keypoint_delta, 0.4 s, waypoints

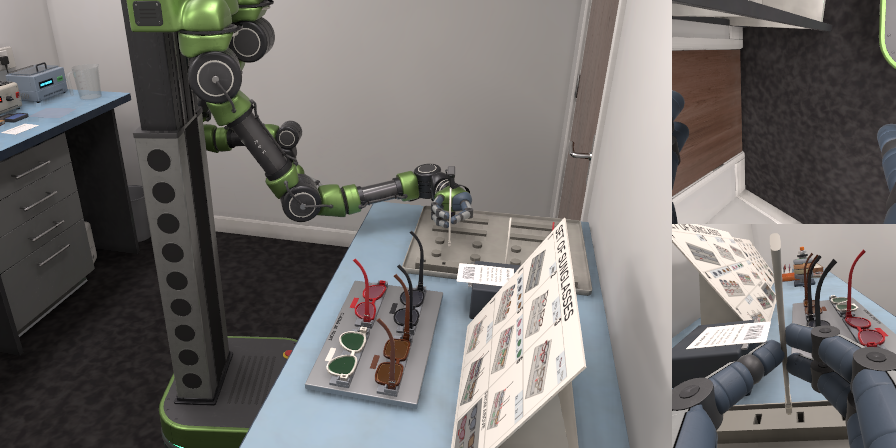R 253 630 1290, -22 0 -97, -97 3 22, 0, tips 0 -8 145, 12 8 146, -12 8 147. L -102 832 1828, 50 84 -20, -81 53 25, 126, tips 0 75 145, 12 -74 147, -12 -74 147. Base. Camera 1652, -1 44 90, 100 2 0

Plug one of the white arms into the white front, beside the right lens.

R444434352579457506580467491t500509496i500493498m500493497 L500500499 B500500500
